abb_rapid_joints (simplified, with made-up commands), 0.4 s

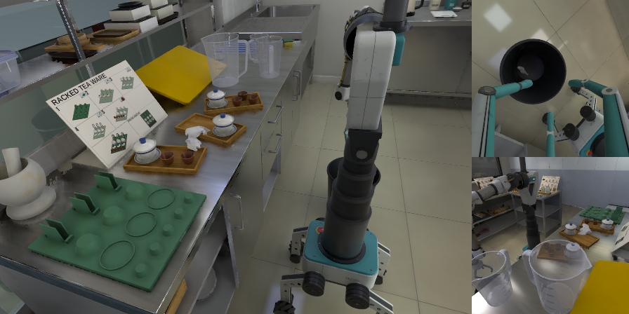R joints 34 85 -116 83 132 -24 -147, -23 -622 532, -23 22 -95, -26 92 28, 89, tips 0 -51 199, 44 26 199, -44 25 200. Torso joints 338. Base. Camera 73 849 1475, 33 -74 -59, -93 -35 -9
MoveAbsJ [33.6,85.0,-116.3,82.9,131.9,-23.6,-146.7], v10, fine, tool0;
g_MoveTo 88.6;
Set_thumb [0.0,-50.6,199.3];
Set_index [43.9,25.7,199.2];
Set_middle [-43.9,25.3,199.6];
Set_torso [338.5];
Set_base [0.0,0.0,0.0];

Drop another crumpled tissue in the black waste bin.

MoveAbsJ [38.7,96.3,-109.8,97.1,122.8,-31.5,-144.4], v200, fine, tool0;
g_MoveTo 71.8;
Set_thumb [0.0,-41.7,199.3];
Set_index [36.3,20.7,199.2];
Set_middle [-37.7,21.2,199.6];
